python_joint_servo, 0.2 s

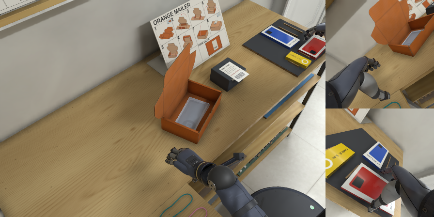R joints -33 39 64 75 71 -65 -44, 211 -731 892, 1 0 -100, 96 -30 1, 96, tips 15 -12 123, 24 104 125, 6 107 125, -10 40 66, -21 39 59. L joints 4 51 -13 117 48 -50 5, 507 265 965, 22 -11 -97, -88 41 -25, 84, tips 15 3 124, 21 -96 125, 4 -96 125, -13 -97 122, -28 -96 107. Torso joints 790. Base. Camera 348 742 1855, 29 -58 -76, -89 -45 0
right.servo_j([-0.570, 0.682, 1.113, 1.316, 1.247, -1.139, -0.770])
right.gripper.move(0.096)
right.move_thumb(0.015, -0.012, 0.123)
right.move_index(0.024, 0.104, 0.125)
right.move_middle(0.006, 0.107, 0.125)
right.move_ring(-0.010, 0.040, 0.066)
right.move_little(-0.021, 0.039, 0.059)
left.servo_j([0.062, 0.889, -0.219, 2.047, 0.832, -0.869, 0.091])
left.gripper.move(0.084)
left.move_thumb(0.015, 0.003, 0.124)
left.move_index(0.021, -0.096, 0.125)
left.move_middle(0.004, -0.096, 0.125)
left.move_ring(-0.013, -0.097, 0.122)
left.move_little(-0.028, -0.096, 0.107)
torso.move(0.790)
base.move(0.000, 0.000, 0.000)

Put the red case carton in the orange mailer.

right.servo_j([-0.553, 0.674, 1.095, 1.291, 1.244, -1.117, -0.794])
right.move_thumb(0.014, -0.013, 0.123)
right.move_index(0.024, 0.106, 0.125)
left.move_thumb(0.014, 0.003, 0.124)
left.move_index(0.021, -0.096, 0.126)
left.move_little(-0.028, -0.098, 0.106)
